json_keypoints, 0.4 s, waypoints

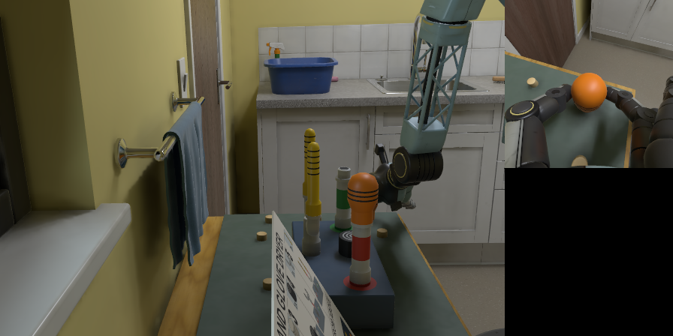R 491 -211 74, -3 -81 -59, -100 3 0, 45, tips 0 -35 175, 30 118 163, 0 32 177, -30 114 166. Camera 1135 987 577, -25 -92 -29, -96 27 -3
{"arm": {"points": [494.8, -114.0, 144.6, 523.5, -212.3, 74.2, 459.0, -210.1, 74.4], "thumb": [0.0, -35.5, 174.9], "index": [30.3, 118.2, 162.7], "middle": [0.0, 32.3, 177.0], "ring": [-30.3, 114.0, 166.0]}}

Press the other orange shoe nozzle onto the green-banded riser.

{"arm": {"points": [501.6, -95.2, 199.7, 530.1, -191.6, 129.7, 480.7, -193.6, 129.8], "thumb": [0.0, -5.7, 165.0], "index": [30.3, 108.9, 169.6], "middle": [0.0, -11.7, 158.0], "ring": [-30.3, 105.2, 171.7]}}
